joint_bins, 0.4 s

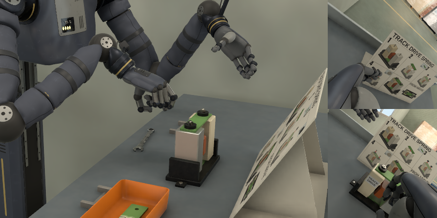R joints 33 32 -53 134 13 -87 52, 448 -56 135, 18 12 -98, 95 25 20, 16, tips 17 26 106, 17 68 108, 7 44 74, -10 40 66, -21 39 60. L joints 27 13 -2 118 40 -87 88, 577 125 264, 27 -91 -33, -81 -40 44, 96, tips 15 12 123, 21 -106 124, 4 -106 125, -13 -107 122, -28 -104 102. Torso joints 721. Base. Camera 1103 -1195 585, -46 83 -32, 87 50 3

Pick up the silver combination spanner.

109 107 103 123 110 120 143 41 128 128 128 128 128 128 128 128 128 128 128 128 128 128 128 127 128 128 128 128 129 128 255 128 128 128 128 128 128 128 128 128 128 128 128 128 128 128 129 128 128 128
